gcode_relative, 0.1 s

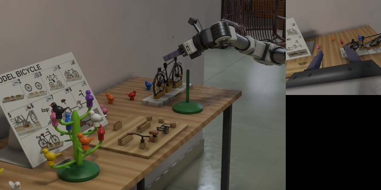R 762 51 232, 88 -2 -47, -1 -100 3, 70. Camera -1 1675 637, 46 -84 -30, -88 -48 -2

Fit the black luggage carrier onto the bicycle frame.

G91 G1 X-4.2 Y20.5 Z-12.7 A-0.2 B0.4 C-0.2 S69.9
